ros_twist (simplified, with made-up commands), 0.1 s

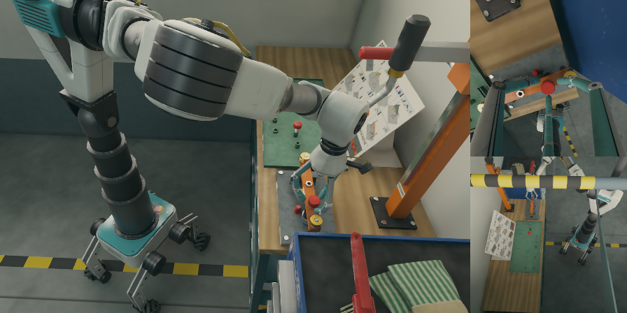R 110 -678 906, 0 0 -100, -92 38 0, 42, tips 0 -27 200, 24 14 200, -24 14 200. Base. Camera -421 -735 1583, 60 34 -72, 51 -86 2

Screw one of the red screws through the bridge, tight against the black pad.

twist: {linear: {x: 0.000, y: 0.000, z: 0.000}, angular: {x: 0.00, y: 0.00, z: 0.00}}
gripper: {position: 0.035}
thumb: {thumb_x: 0.000, thumb_y: 0.064, thumb_z: 0.003}
index: {index_x: -0.049, index_y: -0.029, index_z: -0.001}
middle: {middle_x: 0.052, middle_y: -0.026, middle_z: 0.003}
cmd_vel: {linear: {x: 0.000, y: 0.000}, angular: {z: 0.00}}
